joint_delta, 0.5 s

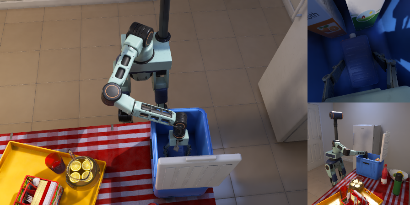R joints 32 95 74 105 -114 73 -99, 544 147 51, 25 -2 -97, -5 -100 1, 104. Torso joints 430. Camera 1095 -66 1602, -50 7 -86, 10 99 2

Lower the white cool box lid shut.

R506472525517532517497508 T498
